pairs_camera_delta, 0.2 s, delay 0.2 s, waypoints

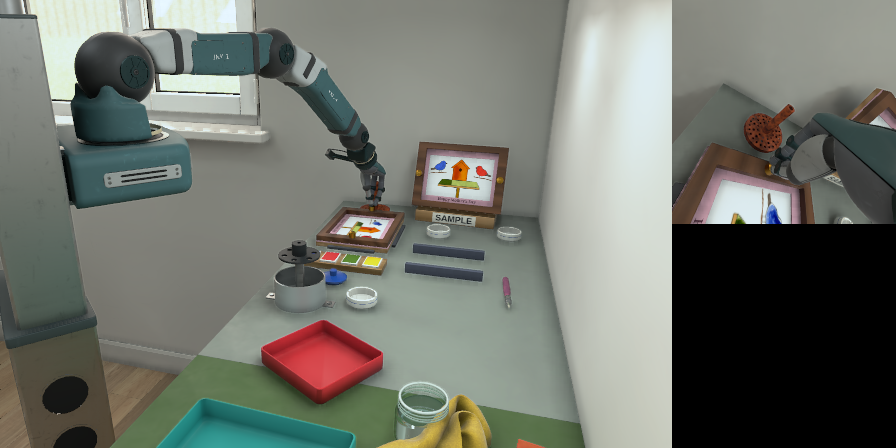R 104 -66 1527, 0 94 34, 62 -27 74, 0, tips 15 41 124, 23 49 125, 6 49 124. Base. Camera 507, 0 -94 -34

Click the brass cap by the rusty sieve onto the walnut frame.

position x=-1 y=+10 z=+2 rotation rx=-0.6 ry=-0.4 rz=+0.5 thumb thumb_x=+1 thumb_y=+10 thumb_z=-4 index index_x=-1 index_y=-4 index_z=-2 middle middle_x=+0 middle_y=-2 middle_z=+0 | base forward=+0 left=+0 turn_left=+0.0
